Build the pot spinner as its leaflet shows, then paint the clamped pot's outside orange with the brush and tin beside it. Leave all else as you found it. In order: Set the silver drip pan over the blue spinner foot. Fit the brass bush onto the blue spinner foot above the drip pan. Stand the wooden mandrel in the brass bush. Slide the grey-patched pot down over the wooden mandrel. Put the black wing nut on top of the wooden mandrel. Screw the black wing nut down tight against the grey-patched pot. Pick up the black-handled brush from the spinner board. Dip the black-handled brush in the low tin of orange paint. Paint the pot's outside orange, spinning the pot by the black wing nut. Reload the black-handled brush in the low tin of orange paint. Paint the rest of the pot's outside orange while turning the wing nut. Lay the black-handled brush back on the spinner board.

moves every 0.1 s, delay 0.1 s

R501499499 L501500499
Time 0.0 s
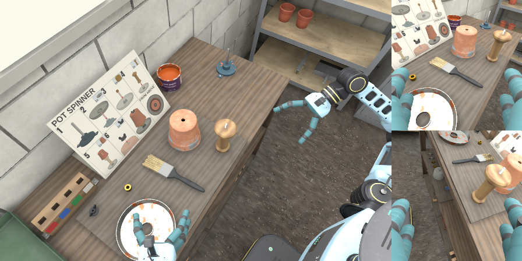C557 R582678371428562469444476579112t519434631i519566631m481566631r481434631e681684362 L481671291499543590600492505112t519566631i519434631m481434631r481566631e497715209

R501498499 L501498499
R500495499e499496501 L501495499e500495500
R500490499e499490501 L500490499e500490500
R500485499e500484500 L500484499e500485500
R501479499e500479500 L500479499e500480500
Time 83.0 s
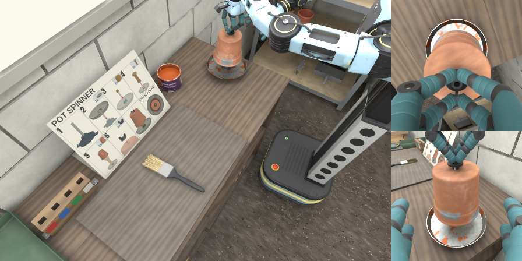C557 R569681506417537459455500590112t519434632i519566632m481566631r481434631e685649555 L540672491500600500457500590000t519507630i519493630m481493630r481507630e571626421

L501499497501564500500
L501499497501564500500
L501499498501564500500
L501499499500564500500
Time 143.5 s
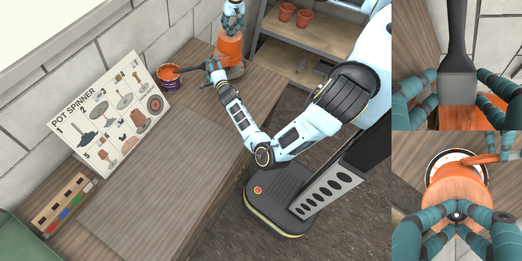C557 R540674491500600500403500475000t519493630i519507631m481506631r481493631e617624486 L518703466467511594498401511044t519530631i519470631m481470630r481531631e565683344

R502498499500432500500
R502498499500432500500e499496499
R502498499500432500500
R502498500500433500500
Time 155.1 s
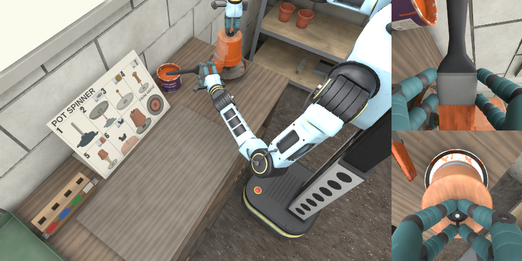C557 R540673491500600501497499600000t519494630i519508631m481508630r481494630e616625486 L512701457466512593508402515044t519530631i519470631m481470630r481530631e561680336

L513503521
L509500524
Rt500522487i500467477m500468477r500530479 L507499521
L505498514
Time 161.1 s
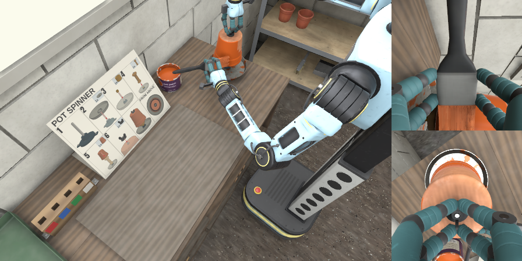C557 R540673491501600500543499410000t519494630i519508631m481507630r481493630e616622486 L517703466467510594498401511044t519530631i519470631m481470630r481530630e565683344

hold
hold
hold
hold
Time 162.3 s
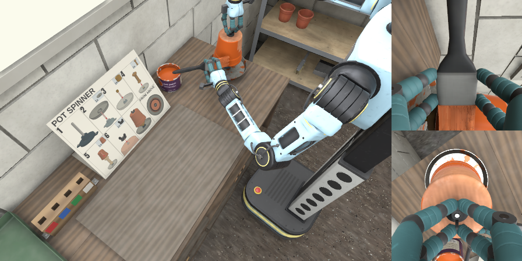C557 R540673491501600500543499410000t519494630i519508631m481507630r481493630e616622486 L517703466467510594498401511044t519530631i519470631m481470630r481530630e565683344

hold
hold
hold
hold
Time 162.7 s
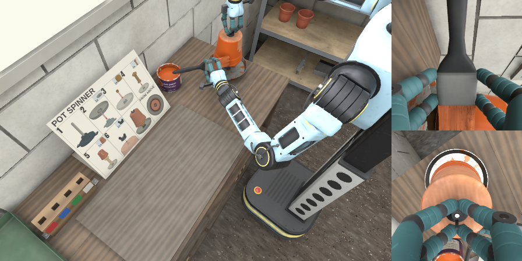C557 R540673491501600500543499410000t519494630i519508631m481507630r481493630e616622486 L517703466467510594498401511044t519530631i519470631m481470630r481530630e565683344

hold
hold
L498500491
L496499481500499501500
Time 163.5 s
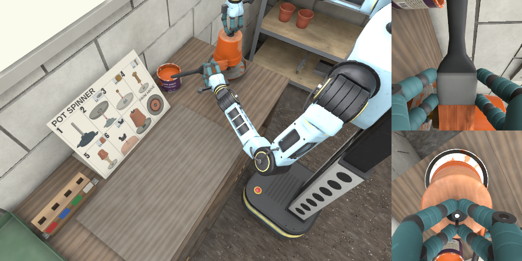C557 R540673491501600499543499410000t518494631i519508631m481507630r481493630e616622486 L515703459466511593500401512044t519530631i519470631m481470630r481530631e563682338

L477485503491502519500
L476484507489502521500
L475483508489502521500e483494513
L475483508488503521500e479491512
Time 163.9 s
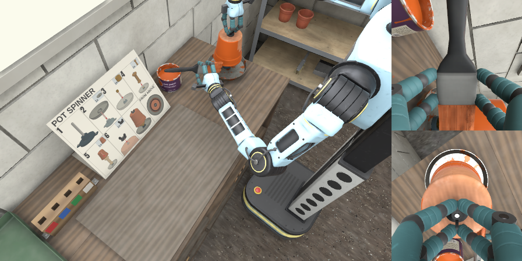C557 R540673491501600500543499410000t518494631i519508631m481507630r481493630e616622486 L508699458466513593519404520044t519530631i519470631m481470630r481530631e559680338

L474483508489503522500e476488512
L475483508489503522500e478487512
L475483508489502522500e478485513
L475483508489502521500e478484513
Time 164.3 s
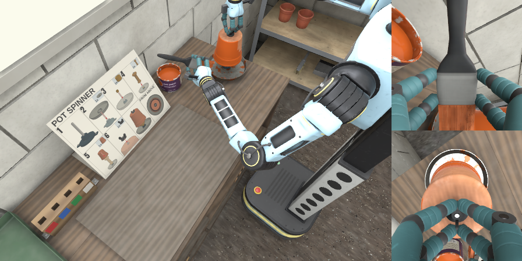C557 R540673491501600500543499410000t518494631i519508631m481507630r481493630e616622486 L499694461465517592542415531044t519530631i519470631m481470630r481530631e552676341

L475483508488502521500
L475483508488503521500
L475483508488503522500
L475483508489503522500
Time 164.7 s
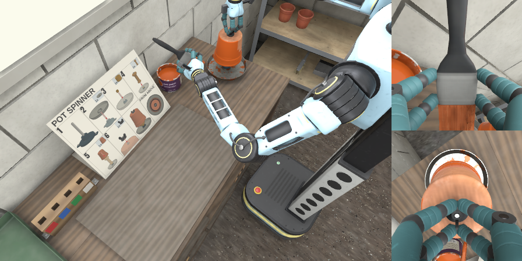C557 R540673491501600500543499410000t518494631i519508631m481507630r481493630e616622486 L490689464463520591562433540044t519530631i519470631m481470630r481530631e545671345

L475484507489502522500
L475486507489502522500
L476489508489502521500
L476491508489503521500
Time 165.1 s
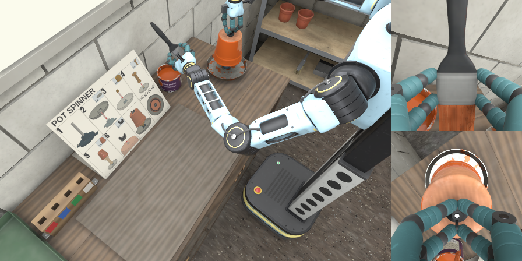C557 R540673491501600500543499410000t518494631i519508631m481507630r481493630e616622486 L481684467461522589577456545044t519530631i519470631m481470630r481530631e538664349

L476493508488503521500
L475495507488503521500
L477496507489502520500
L480496506491502518500
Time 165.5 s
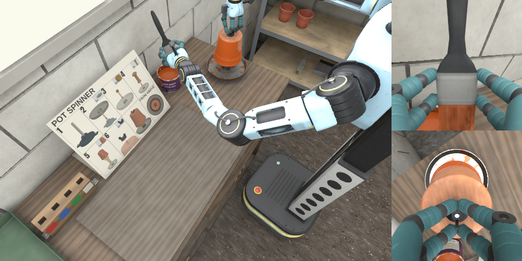C557 R540673491501600500543499410000t518494631i519508631m481507630r481493630e616622486 L473682470458524588587482546044t519530631i519470631m481470630r481530631e533656355

L488497504494501512500
hold
hold
hold
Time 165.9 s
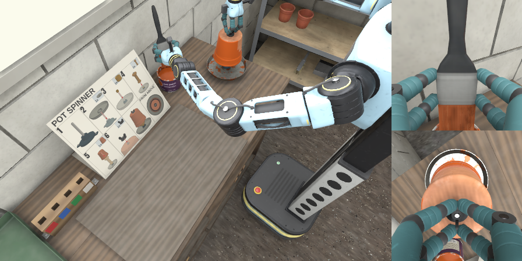C557 R540673491501600500543499410000t518494631i519508631m481507630r481493630e616622486 L467681471456524586589500546044t519530631i519470631m481470630r481530631e530651359

hold
hold
hold
hold
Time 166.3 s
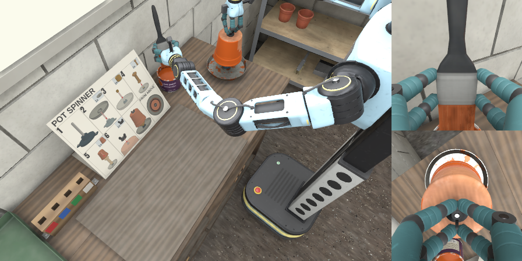C557 R540673491501600500543499410000t518494631i519508631m481507630r481493630e616622486 L467681471456525586589500546044t519530631i519470631m481470630r481530631e530651359

hold
hold
hold
hold
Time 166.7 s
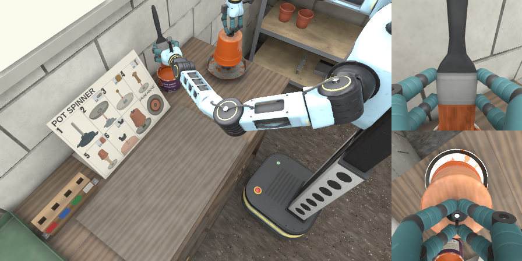C557 R540673491501600500543499410000t518494631i519508631m481507630r481493630e616622486 L467681471456525586589500546044t519530631i519470631m481470630r481530631e530651359

hold
hold
hold
hold
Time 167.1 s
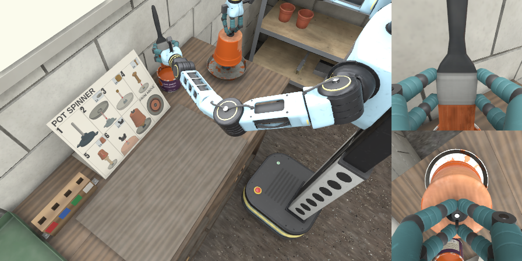C557 R540673491501600500543499410000t518494631i519508631m481507630r481493630e616622486 L467681471456525586589500546044t519530631i519470631m481470630r481530631e530651359

hold
hold
hold
hold
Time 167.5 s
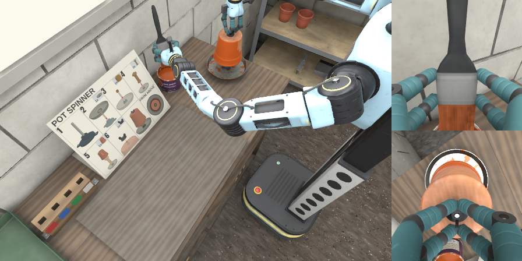C557 R540673491501600500543499410000t518494631i519508631m481507630r481493630e616622486 L467681471456525586589500546044t519530631i519470631m481470630r481530631e530651359

hold
hold
L504508498
L505517497
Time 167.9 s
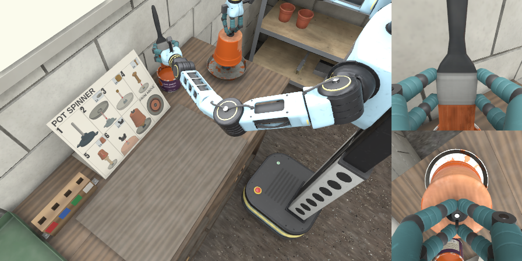C557 R540673491501600500543499410000t518494631i519508631m481507630r481493630e616622486 L467681471456525586589500546044t519530631i519470631m481470630r481530631e530651359

L506527495
L507530493
L507533492
L507533492
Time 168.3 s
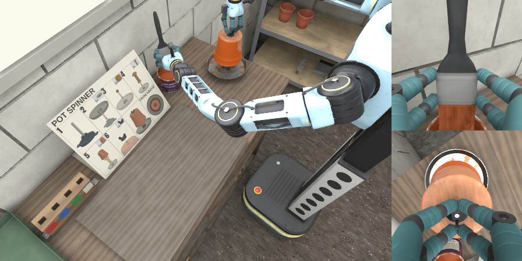C557 R540673491501600500543499410000t518494631i519508631m481507630r481493630e616622486 L468689470456525586589500546044t519530631i519470631m481470630r481530631e532654360

L506531492
L506526493
L504516495
L503507497500499500500
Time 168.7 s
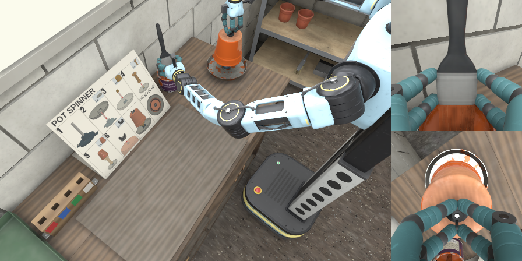C557 R540673491501600500543499410000t518494631i519508631m481507630r481493630e616622486 L469699468456524586589500546044t519530631i519470631m481470630r481530631e534657361

hold
hold
hold
hold
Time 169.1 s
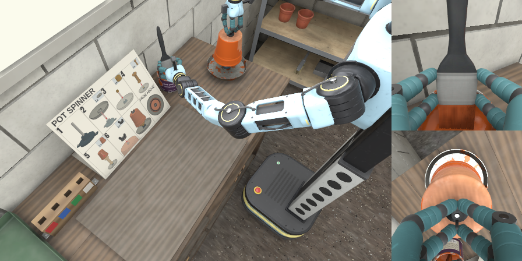C557 R540673491501600500543499410000t518494631i519508631m481507630r481493630e616622486 L469702467455524586589500546044t519530631i519470631m481470630r481530631e535658362

hold
hold
hold
hold
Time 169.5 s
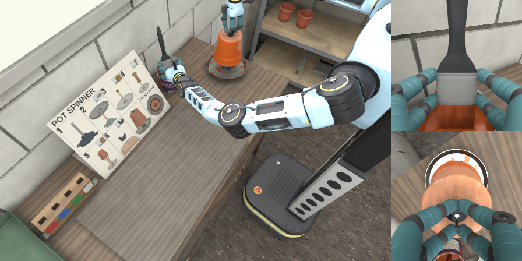C557 R540673491501600500543499410000t518494631i519508631m481507630r481493630e616622486 L469702467455524586589500546044t519530631i519470631m481470630r481530631e535658362

hold
hold
hold
hold
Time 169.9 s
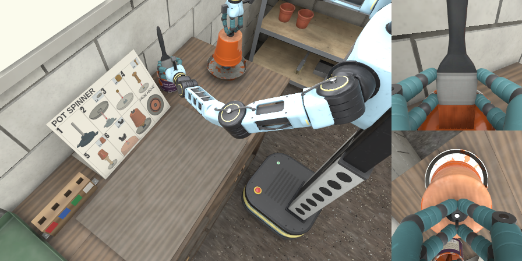C557 R540673491501600500543499410000t518494631i519508631m481507630r481493630e616622486 L469701467455524586589500546044t519530631i519470631m481470630r481530631e535658362

hold
R502499499500522501500 L501490501
R502499499500545501500 L500481503
R502499499500563500500e498499498 L499472505
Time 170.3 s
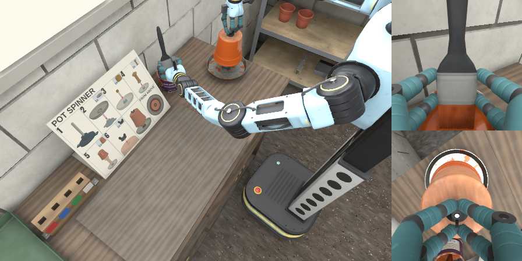C557 R540673491501600500539499408000t518494631i519508631m481507630r481493630e616622486 L469701467455525586589500546044t519530631i519470631m481470630r481530631e535658361

R502499499500569500500 L499469505
R502499499500570500500 L499468505
R502499499500570500500 L499467506
R502499499500570500500 L501467505501500500500
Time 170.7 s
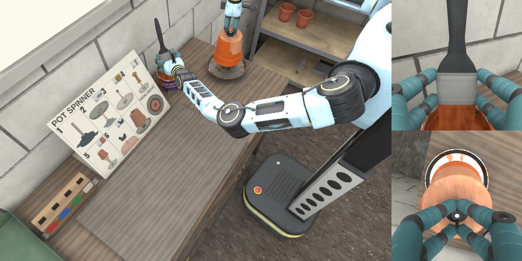C557 R540673491500600500467500406000t518494631i519508631m481507630r481493630e617622486 L468692469455525586589500547044t519530631i519470631m481470630r481530631e533656360

R502499499500570500500e498500498 L504468503502500498500
R502499499500570501500 L512478499505500492500
R502499499500571501500 L520489496508499486500e503509487
R502499500500571500500 L526497493510498481500e508516485
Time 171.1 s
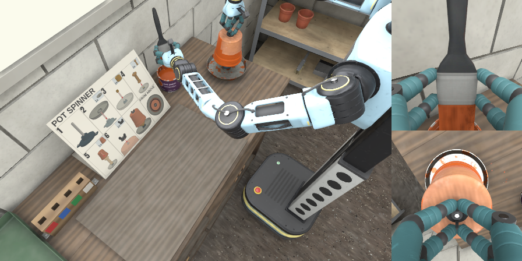C557 R540673491500600500409500458000t518494631i519508631m481507630r481493630e617623486 L468682471455524586588497547044t519530631i519470631m481470630r481530631e532655358

R502499500500571500500 L528501492511497479500e512520485
R502499500500570500500 L528501492512497478500
R502499499501570500500 L529502492512497478500
R502499499501570500500 L529502492512497479500
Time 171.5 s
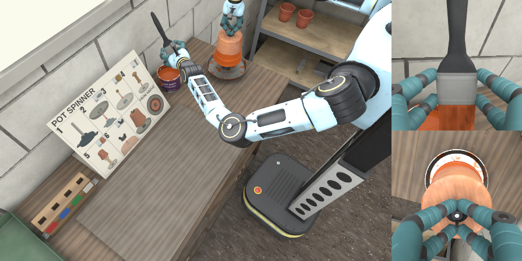C557 R540673491500600500407500536000t518494631i519508631m481507630r481493630e617624486 L476682468458524588583471547044t519530631i519470631m481470630r481530631e536661352

R502499500501570500500e497499497 L529503492512497479500
R502499500500570501500 L528502492512498479500
R502499500500570501500 L528502492512498479500
R502499499500571501500t501520488i499466475m499469477r499532478 L529502493512498478500
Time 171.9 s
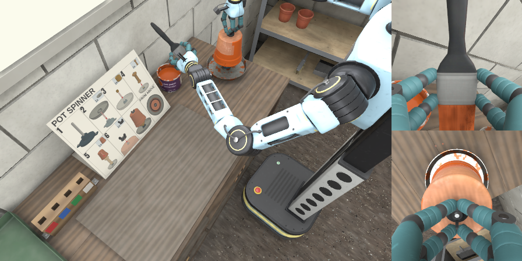C557 R540673491500600500461500592000t518494631i519508631m481507630r481493630e616624486 L485683466461522590571446544044t519530631i519470631m481470630r481530631e542668348

R502499499500567500500 L529503493511497478500
R502499499501548500500 L529503492511497478500
R502499499501526500500 L529502492512497479500
L528502492512497479500
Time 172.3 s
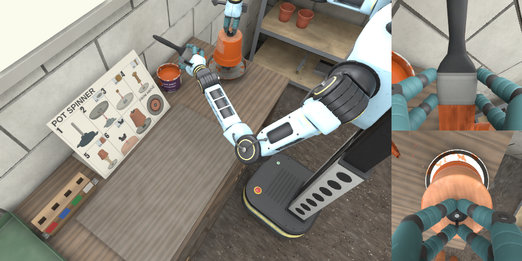C557 R540673491500600500534500594000t519494631i519507631m481507630r481493630e617625486 L495684464464519591553424537044t519530631i519470631m481470630r481530631e550675345

R502499500500502500500 L528502492512497479500
L528502493512497479500
L528502492512497478500
L528502493512498478500
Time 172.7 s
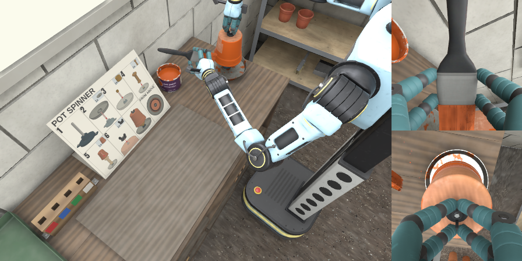C557 R540673491500600500541500591000t519494631i519507631m481507630r481493630e616625486 L503685461465516592532409527044t519530631i519470631m481470630r481530631e560681343

L528503493511498479500
L526503498510498481500
L523502504508498484500
L518501514506499490500
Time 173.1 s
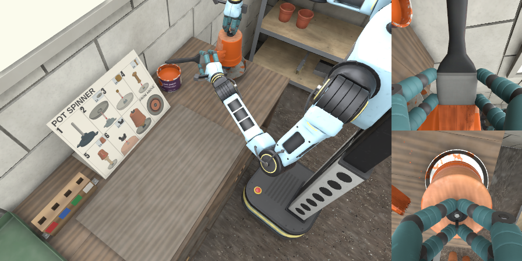C557 R540673491500600500541500591000t519494631i519507631m481507630r481493630e616625486 L512686459466512593508402516044t519530631i519470631m481470630r481530631e570685341

L513500522
L508499524
L506499521
L504498513
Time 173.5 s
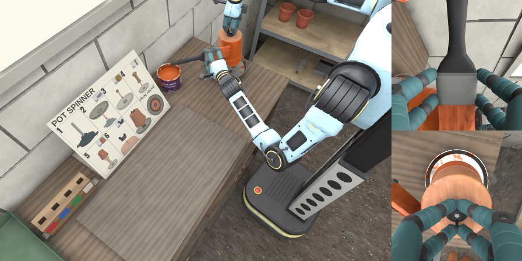C557 R540673491500600500541500591000t519494631i519507631m481507630r481493630e616625486 L517687465466510593499401510044t519530631i519470631m481470630r481530631e575687347

hold
hold
Lt500476492r500464485
L502499501500499500500
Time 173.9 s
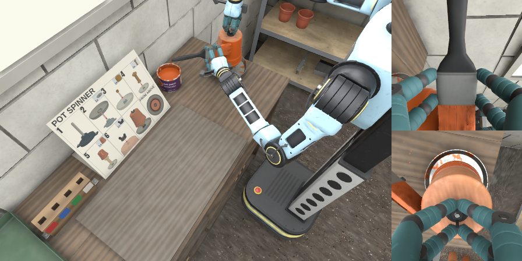C557 R540673491500600500541500591000t519494631i519508631m481508630r481494630e616625486 L517687468466510594499401510044t519530631i519470631m481470630r481530630e575687350

hold
hold
L501499500
hold
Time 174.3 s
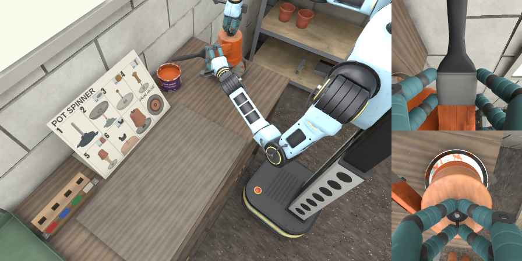C557 R540673491500600500541500591000t519494631i519507631m481508630r481494630e616625486 L517687468466510593499401511044t519530631i519470631m481470630r481530630e575687351

hold
hold
hold
hold
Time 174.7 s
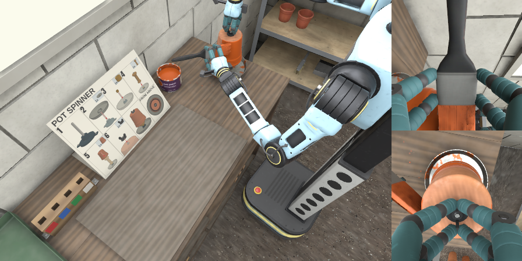C557 R540673491500600500541500591000t519494631i519508631m481508630r481494630e616625486 L517687468466510593499401511044t519530631i519470631m481470630r481530630e575687350

hold
hold
hold
hold
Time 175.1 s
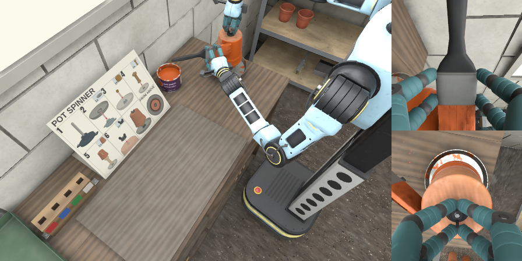C557 R540673491500600500541500591000t519494631i519508631m481508630r481494630e616625486 L517687468466510593499401511044t519530631i519470631m481470630r481530630e575687350

hold
R502499498500478500500e498497499
R502499498500456500500m500468476r500530479
R502499499500438500500
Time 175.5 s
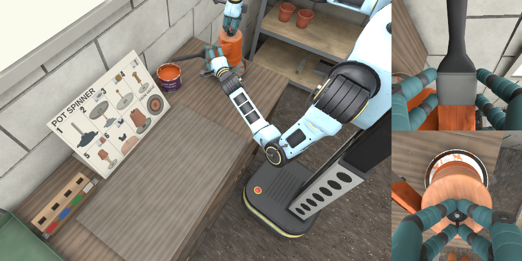C557 R540673491500600500537500593000t519494630i519508631m481508630r481494630e616625486 L517687468466510594499401511044t519530631i519470631m481470630r481530630e575687350

R502498499500432500500
R502498499500430500500e498497499
R502499499500430500500
R502499499500430500500
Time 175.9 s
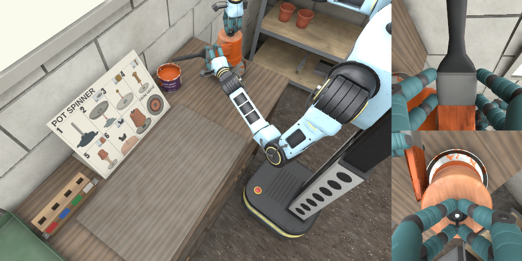C557 R540673491500600500466500594000t519494630i519508631m481507630r481494630e617625486 L518687468466510594498401510044t519530631i519469631m481470630r481530630e575687350

R502499499500430500500
R502499499500430500500e498496499
R502499499500430500500
R502498499500430500500
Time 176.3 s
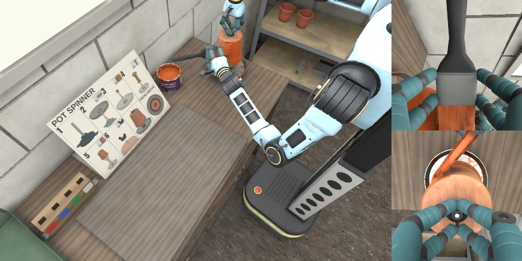C557 R540674491499600500409499542000t519494630i519508631m481507630r481493630e617624486 L518686468466510594498401510044t519530631i519469631m481470630r481530630e575687350

R502498499500430500500
R501498499500430500500
R501499499500430500500
R501499498500430500500e497497497
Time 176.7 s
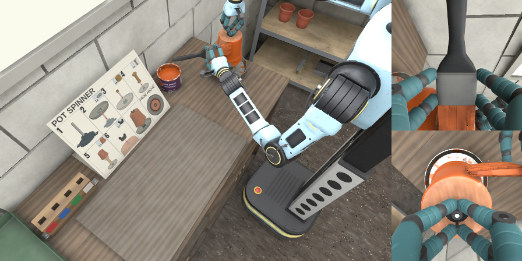C557 R540673491500600500407499464000t519494630i519508631m481507630r481493630e617623486 L518687468466510594498401510044t519530631i519469631m481470630r481530630e575687350

R502499499500430500500
R502498499500429500500
R502498499500433500500
R501498498500452500500
